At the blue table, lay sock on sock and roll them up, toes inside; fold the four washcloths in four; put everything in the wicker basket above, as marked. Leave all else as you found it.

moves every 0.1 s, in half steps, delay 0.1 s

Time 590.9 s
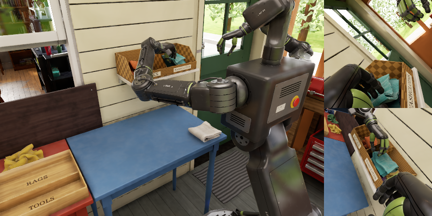C527 R588574568479598504404479521028t515525624i521568625m504568625r488568621l473570609e683572545 L515584571524584549442553438023t515472624i521434626m504435625r487436622l472432610e482583465

L501494497l500499500
Lt500499500m500501500
hold
hold
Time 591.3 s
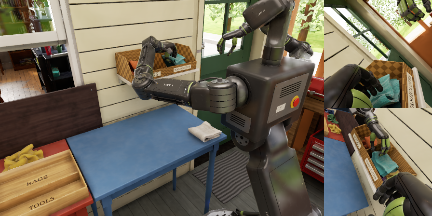C527 R588574568479598504404479521028t515525624i521568625m504568625r488568621l473570609e683572545 L515583571523585548442552437028t515475624i521431625m504432625r487431622l472429609e482582465

hold
L499498491498500501500
L499498487
L497496481497498502500
L495494477494494502500
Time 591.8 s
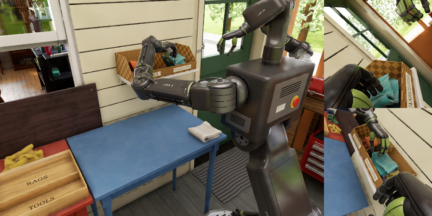C527 R588574568479598504404479521028t515525624i521568625m504568625r488568621l473570609e683572545 L515583569522586547442550436028t515475624i521431625m504432625r487431622l472429609e481582464

L496492474495494503500e486482483
L496490474497494502500
L494488475497492502500
L495488477497492502500
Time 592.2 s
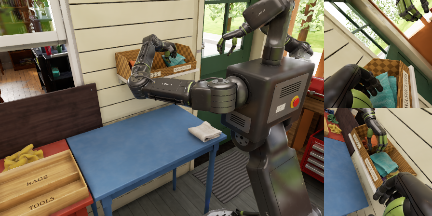C527 R588574567479598504404479521028t515525624i521568625m504568625r488568621l473570609e683572545 L514582565519587545444547432028t515475624i521431625m504432625r487431622l472429609e479579460

L497490481
L496492486498496501500
L497494492
hold
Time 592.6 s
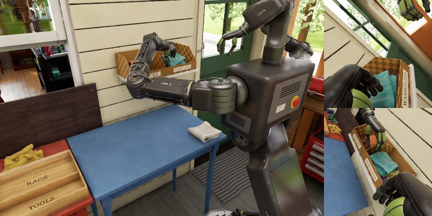C527 R588574568479598504404479521028t515525624i521568625m504568625r488568621l473570609e683572545 L513581562516588544446545429028t515475624i521431625m504432625r487431622l472429609e477577457

hold
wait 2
L505496492t500501500i500499500m500498500r500499500l500498500
L506494487498502501500
L509492480r500499500l500499500
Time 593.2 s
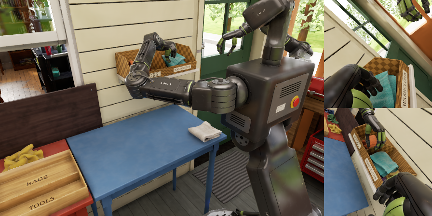C527 R588574568479598504404479521028t515525624i521568625m504568625r488568621l473570609e683572545 L514580561516589544446545429029t515475624i521431625m504431625r487431622l472428609e476577456

L514490474497502502500
L520492468492502503500
L524494463490502504500
L526494459490502504500
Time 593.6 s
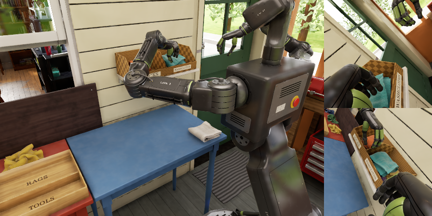C527 R588574567479598504404479521028t515525624i521568625m504568625r488568621l473570609e683572545 L518579555514591539444540428030t515476624i521431625m504430625r487430622l472428609e475575454

L528496454490502504500
L532502453489504505500
L536508453490508506500e496484490
L543520456490510506500
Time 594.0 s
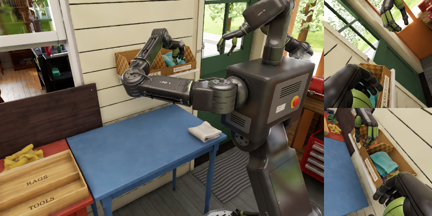C527 R588574567479598504404479521028t515525624i521568625m504568625r488568621l473570609e683572545 L524580546512594532441533427030t515476624i521431625m504430625r487430622l472428609e474573452

L545534459490508506500
L550546466490508506500
L552554469490508506500
L551558472487510506500
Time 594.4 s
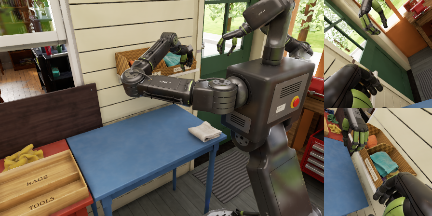C527 R588574567479598504404479521028t515525624i521568625m504568625r488568621l473570609e683573545 L534588538509597524435524428030t515476624i521431625m504430625r487430622l472428609e474572451

L549560476488510508500
L545560481490508506500
L541558483492508505500
L536556486493508507500e510512520
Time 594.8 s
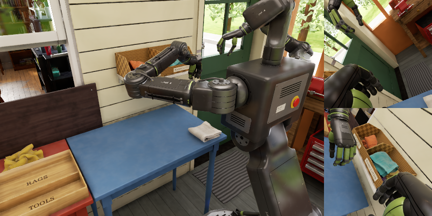C527 R588574568479598504404479521028t515525624i521568625m504568625r488568621l473570609e683572545 L544602533505599516429515431030t515476624i521431625m504430625r487430622l472428609e475576454

L537558488493508507500
L537560491493508507500
L537562491493506507500
L535562492494506506500
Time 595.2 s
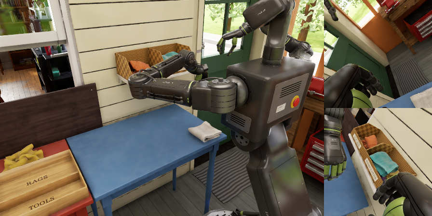C527 R588574568479598504404479521028t515525624i521568625m504568625r488568621l473570609e683572545 L554617531500600509424506435030t515476624i521431625m504430625r487430622l472428609e479581461

L533564493494508506500
L533566496494508509500
L531566497494508509500
L529566498494506506500e523520525
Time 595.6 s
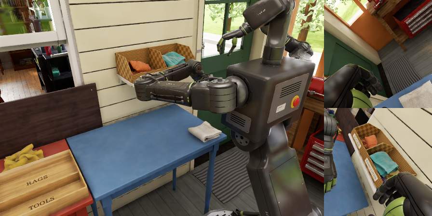C527 R588574568479598504404479521028t515525624i521568625m504568625r488568621l473570609e683572545 L561632530495600504420498440030t515476624i521431625m504430625r487430622l472428609e484587467

L525566498494506506500e525522524
L523566499495506508500
L522566498497506507500
L519558500499504506500
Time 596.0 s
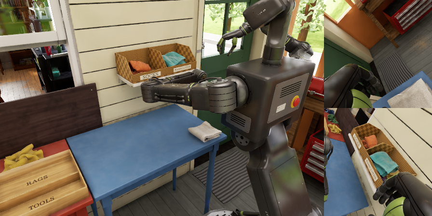C527 R588574568479598504404479521028t515525624i521568625m504568625r488568621l473570609e683572545 L566645530490600501418492443030t515476624i521431625m504430625r487430622l472428609e489591471

L516554499499502506500
L513546499499502506500
L511540498
L507532500499502503500
